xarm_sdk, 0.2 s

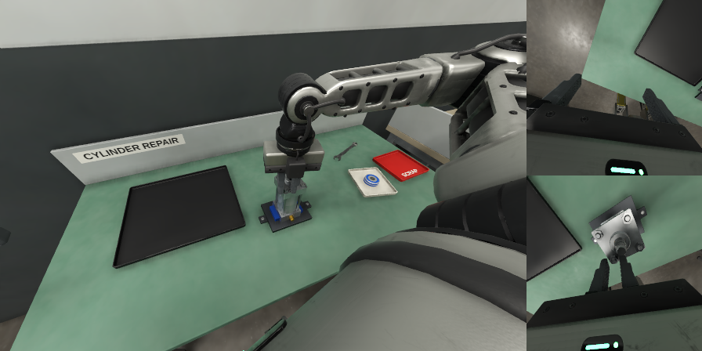R 309 -242 158, 0 0 -100, -48 -88 0, 20. L 395 257 252, 0 0 -100, 0 -100 0, 110. Base. Head -33 45. Camera 108 -44 474, 59 -39 -71, -54 -84 0
right.set_servo_cartesian([308.9, -242.1, 157.6, -179.8, 0.2, -28.4])
right.set_gripper_position(154)
left.set_servo_cartesian([394.6, 256.9, 251.9, 179.9, 0.1, 0.0])
left.set_gripper_position(850)
base.move(0.0, 0.0, 0.0)
head.move(-33.0, 44.9)

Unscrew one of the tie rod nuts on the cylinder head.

right.set_servo_cartesian([310.0, -240.5, 157.6, -179.8, 0.2, -56.4])
left.set_servo_cartesian([394.9, 256.8, 252.8, 180.0, 0.0, 0.0])
base.move(-0.1, 0.0, 0.0)
head.move(-32.9, 44.9)
